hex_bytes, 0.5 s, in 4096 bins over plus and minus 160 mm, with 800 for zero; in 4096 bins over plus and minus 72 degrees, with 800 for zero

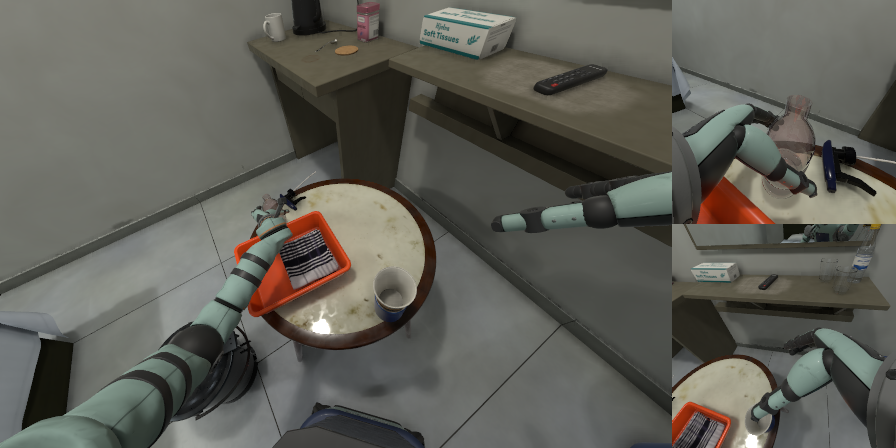R 157 154 117, -42 71 56, 89 22 39, 81, tips 13 -10 103, 18 89 104, 3 90 105. L -271 559 489, 16 60 78, 98 0 -20, 81, tips 13 11 103, 18 -89 104, 4 -90 105. Camera 1120, -8 80 59, 100 10 0

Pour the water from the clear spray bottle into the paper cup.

8008008008008008000008008008008008008008008008008007FF8008008008002DC80176481280087A80F7FF87B800
